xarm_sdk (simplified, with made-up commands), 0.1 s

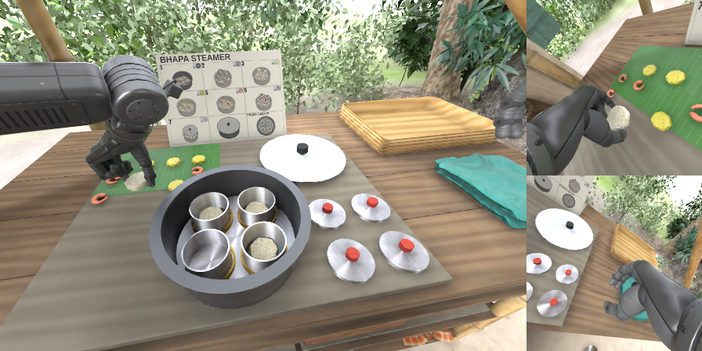R 455 -325 243, -1 0 -100, 100 0 -1, 33, tips 15 23 124, 23 71 125, 7 71 125, -10 40 66, -21 39 59. L 517 303 96, 0 0 -100, -21 -98 0, 31, tips 16 -16 124, 15 -79 126, 6 -43 71, -10 -41 63, -22 -39 57. Base. Camera 192 6 381, 77 6 -63, 6 -100 -1
right.set_servo_cartesian([455.2, -324.9, 242.7, -179.5, 0.1, 90.0])
right.set_gripper_position(291)
right.move_thumb(15.0, 23.0, 124.0)
right.move_index(23.4, 70.7, 125.1)
right.move_middle(6.5, 70.9, 124.9)
right.move_ring(-9.7, 40.1, 66.3)
right.move_little(-20.9, 38.8, 59.4)
left.set_servo_cartesian([516.5, 303.0, 96.3, -179.8, 0.0, -12.2])
left.set_gripper_position(271)
left.move_thumb(15.5, -15.9, 124.5)
left.move_index(15.3, -79.4, 125.6)
left.move_middle(6.4, -43.5, 71.1)
left.move_ring(-9.7, -40.7, 63.2)
left.move_little(-21.5, -39.1, 57.3)
base.move(0.0, 0.0, 0.0)

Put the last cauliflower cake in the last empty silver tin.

right.set_servo_cartesian([455.5, -325.0, 242.4, -179.5, 0.1, 90.0])
right.set_gripper_position(295)
right.move_thumb(15.1, 22.4, 124.1)
right.move_index(23.4, 70.9, 125.2)
right.move_middle(6.5, 71.1, 124.9)
right.move_ring(-9.8, 40.1, 66.5)
right.move_little(-21.5, 38.8, 59.0)
left.set_servo_cartesian([490.4, 269.8, 129.4, -179.8, 0.0, -22.2])
left.set_gripper_position(247)
left.move_thumb(15.9, -17.7, 124.4)
left.move_index(15.0, -78.0, 125.6)
left.move_middle(6.4, -43.5, 71.8)
left.move_ring(-10.1, -40.8, 63.7)
left.move_little(-21.3, -39.1, 57.1)
base.move(0.0, 0.1, 0.0)
